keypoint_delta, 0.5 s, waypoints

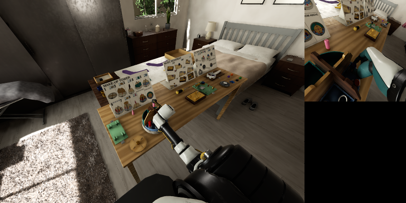R 73 651 547, -25 94 22, 64 -1 77, 5, tips 17 32 124, 16 60 125, 7 45 63, -10 43 56, -22 42 51. Base. Head -34 43. Camera 743, -2 69 73, 100 3 0

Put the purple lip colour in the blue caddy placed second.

R501501501494500494501501502t500495500i500505500m500500500r500500500l501499500 B500500500
